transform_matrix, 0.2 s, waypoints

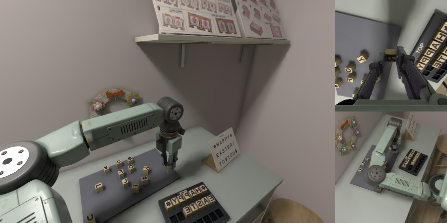R 600 -273 104, 5 -1 -100, -97 -24 -5, 23. Base. Camera 235 -48 532, 78 -48 -41, -52 -85 0
matrix: 0.238 -0.970 0.053 0.600 -0.971 -0.239 -0.008 -0.273 0.020 -0.049 -0.999 0.104; gripper: 0.023
base: 0.000 0.000 0.000

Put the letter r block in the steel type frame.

matrix: 0.092 -0.995 0.049 0.539 -0.996 -0.092 -0.003 -0.256 0.008 -0.048 -0.999 0.102; gripper: 0.000
